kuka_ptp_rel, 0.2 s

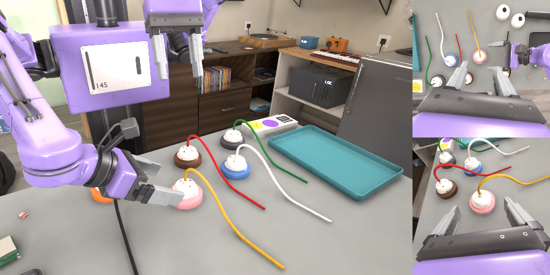R joints 126 9 19 75 58 -71 88, 603 -55 63, -6 82 -58, 100 7 -1, 94. L joints 144 14 62 80 -27 -91 -105, 565 1 269, 36 -4 -93, -10 -99 0, 56. Torso joints 569. Camera 1005 -191 405, -76 43 -49, 48 88 3

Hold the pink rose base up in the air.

; hold
